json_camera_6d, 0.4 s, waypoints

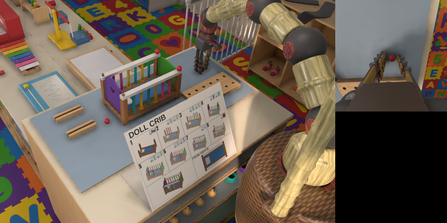R 171 -220 1674, -6 71 70, 78 -41 47, 37. Base. Camera 1037, 5 -71 -70
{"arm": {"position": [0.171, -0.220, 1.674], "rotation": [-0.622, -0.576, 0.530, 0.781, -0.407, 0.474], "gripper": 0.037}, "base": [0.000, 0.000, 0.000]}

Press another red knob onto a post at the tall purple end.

{"arm": {"position": [0.172, -0.221, 1.674], "rotation": [-0.622, -0.577, 0.530, 0.781, -0.407, 0.473], "gripper": 0.000}, "base": [0.000, 0.000, 0.000]}
